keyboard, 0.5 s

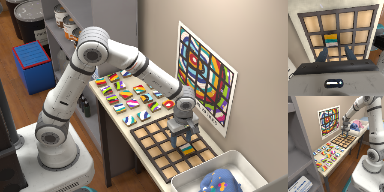R 138 1204 1056, 0 100 0, -88 0 -48, 56. Camera 2057, 0 68 74, 100 0 0

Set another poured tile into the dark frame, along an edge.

> a100 r10 w65 i2 q3 j1
